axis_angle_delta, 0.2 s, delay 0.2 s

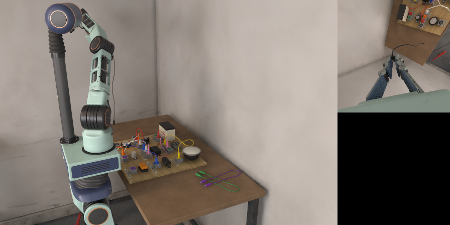R 253 595 533, 53 14 -84, -69 -51 -52, 11. Base. Camera -200 -1309 873, 38 86 -35, 91 -41 -1

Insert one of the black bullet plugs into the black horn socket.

position: -0.1 0.5 -10.0; rotation: -0.95 0.02 0.31 13.4; gripper: 0.0
base: 0.0 0.0 0.0
